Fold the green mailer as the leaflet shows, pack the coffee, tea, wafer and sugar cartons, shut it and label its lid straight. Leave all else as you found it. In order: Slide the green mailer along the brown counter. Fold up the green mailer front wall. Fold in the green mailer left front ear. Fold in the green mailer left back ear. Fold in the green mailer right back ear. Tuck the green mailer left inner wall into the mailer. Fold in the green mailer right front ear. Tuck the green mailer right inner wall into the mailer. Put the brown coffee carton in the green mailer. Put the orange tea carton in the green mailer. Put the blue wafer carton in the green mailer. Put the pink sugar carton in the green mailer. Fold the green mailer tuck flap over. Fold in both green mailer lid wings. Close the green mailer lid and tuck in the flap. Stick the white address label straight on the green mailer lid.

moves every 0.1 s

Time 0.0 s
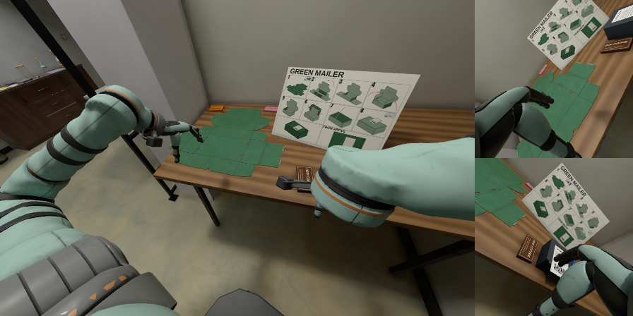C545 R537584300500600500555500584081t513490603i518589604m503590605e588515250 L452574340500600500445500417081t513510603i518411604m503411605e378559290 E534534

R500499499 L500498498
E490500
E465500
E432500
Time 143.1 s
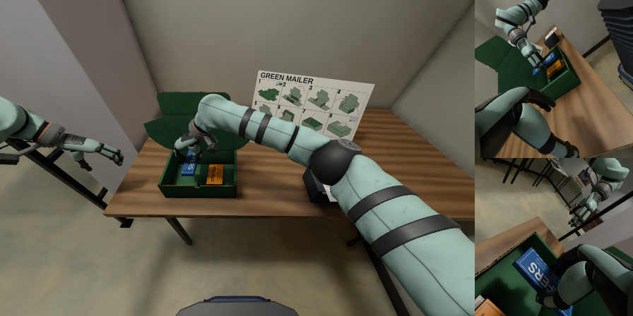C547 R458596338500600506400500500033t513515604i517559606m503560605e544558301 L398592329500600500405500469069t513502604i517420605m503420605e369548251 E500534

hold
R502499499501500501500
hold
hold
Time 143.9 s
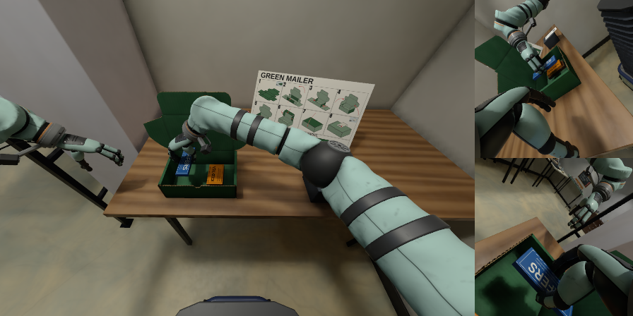C547 R456597338500600507400500500033t513515604i517559606m503560605e542558300 L398592328500600500405500469069t513502604i517420605m503420605e369548251 E500534

hold
hold
hold
R501512498
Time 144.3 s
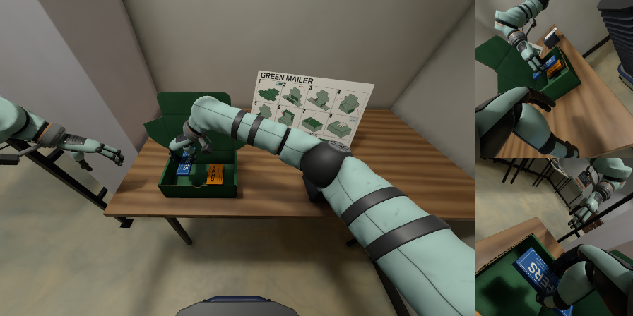C547 R456598338500600507400500500033t513515604i517559606m503560605e542558300 L398592328500600500405500469069t513502604i517420605m503420605e369548251 E500534

R502525498
R502530499
R502530499
R502530498
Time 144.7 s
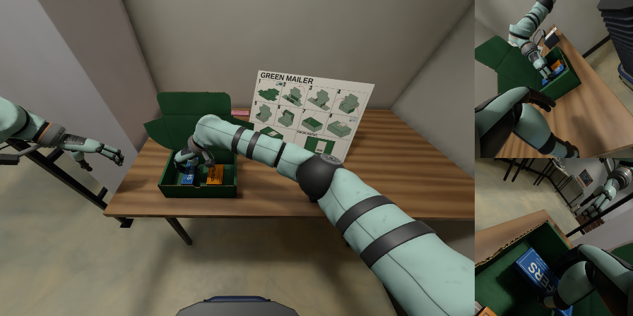C547 R456612338500600507400500500033t513515604i517559606m503560605e542566299 L398592328500600500405500469069t513502604i517420605m503420605e369548251 E500534

R501527498
R501521499e493509496
R501514499t500518497m500493498
R501506499
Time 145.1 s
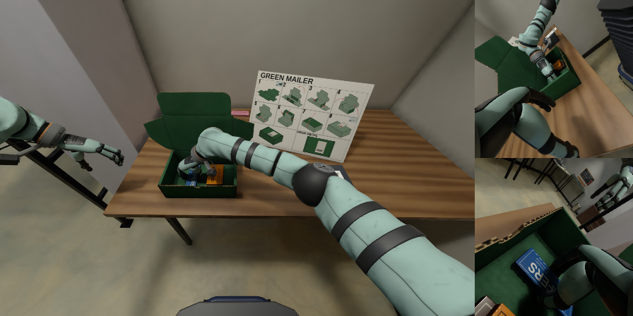C547 R456621338500600507400500500033t512514604i517559605m503560605e540571297 L398592328500600500405500469069t513502604i517420605m503420605e369548251 E500534

hold
hold
Rt501514498i500491498m501495499
Rt500505499i500497499m500498499
Rt500499500i500501500m500501500
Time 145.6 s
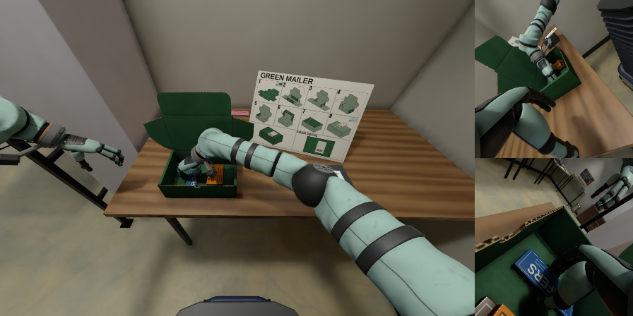C547 R456621338500600507400500500034t511513605i518559605m503560605e540571297 L398592329500600500405500469069t513502604i517420605m503420605e369548251 E500534

Rt500499500i500502500
Rt500499500i500502500m500502500
Rt500498500i500503500m500503500
Rt501495500i500508500m500507500
Rt501493500i500512500m500509500
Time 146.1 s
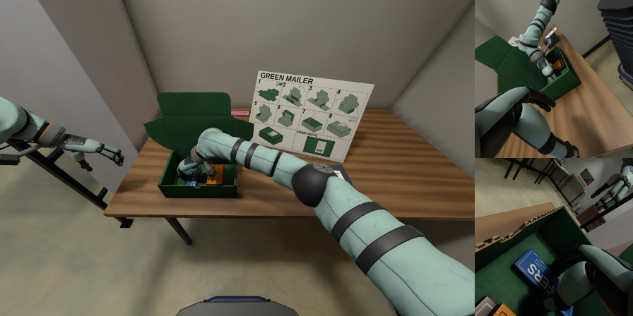C547 R456621338500600507400500500041t511510605i517562605m503564605e540571297 L398592328500600500405500469069t513502604i517420605m503420605e369548251 E500534

Rt501496500i500513500
Rt501500500i500510499
Ri500504499
Ri500498500
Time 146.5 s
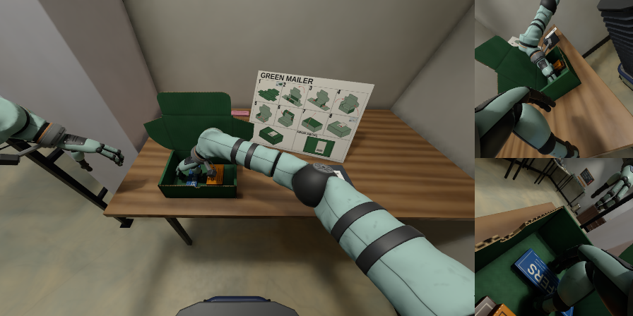C547 R456621338500600507400500500054t513507605i518575605m503571605e540571297 L398592328500600500405500469069t513502604i517420605m503420605e369548251 E500534

R502497498i500496501
Ri500496501
hold
hold
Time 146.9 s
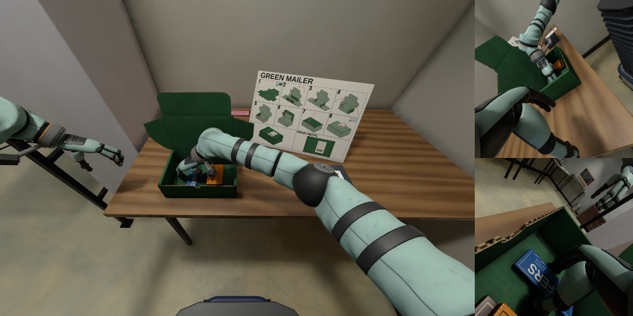C547 R456621338500600507400500500051t513508605i517571606m503571605e541571297 L398592328500600500405500469069t513502604i517420605m503420605e369548251 E500534

R501495499
R501480499
R501465498
R501459498
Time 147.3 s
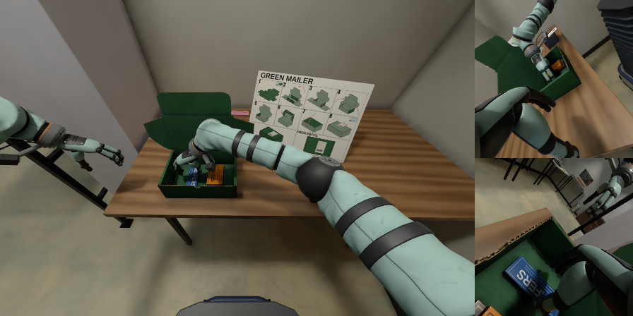C547 R456611338500600507400500500051t513508605i517571606m503571605e542567298 L398592328500600500405500469069t513502604i517420605m503420605e369548251 E500534

R502459499
R508462498500502500500
R517466497500507499500
R532474497500513499500e536481507
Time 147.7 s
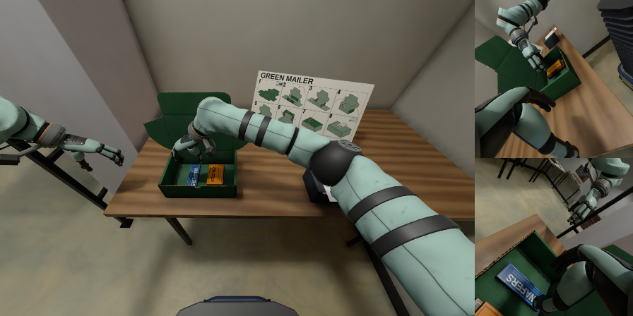C547 R462596338501600508400501508051t513508605i518571606m503571605e548558301 L398592328500600500405500469069t513502604i517420605m503420605e369548251 E500534

R546481496500519499500
R552484495500521498500
R553485495500522498500
R552485495499522498500
